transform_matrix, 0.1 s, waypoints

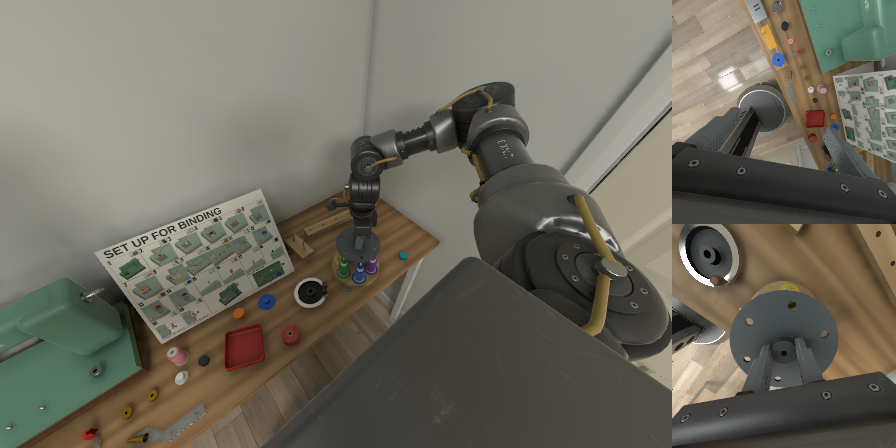R 448 -410 148, 0 0 -100, 79 -61 0, 30. L 380 279 482, 0 0 -100, 78 -62 0, 110. Base. Camera 112 -50 745, 53 -43 -73, -63 -78 0
right matrix: 0.610 0.793 0.003 0.448 0.793 -0.610 0.002 -0.410 0.004 0.001 -1.000 0.148; gripper: 0.030
left matrix: 0.620 0.784 0.001 0.380 0.784 -0.620 0.000 0.279 0.001 0.001 -1.000 0.482; gripper: 0.110
base: 0.000 0.000 0.000

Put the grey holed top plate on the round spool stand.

right matrix: 0.607 0.795 -0.001 0.449 0.795 -0.607 0.000 -0.409 0.000 -0.001 -1.000 0.145; gripper: 0.021
left matrix: 0.628 0.778 0.001 0.380 0.778 -0.628 0.000 0.279 0.001 0.001 -1.000 0.482
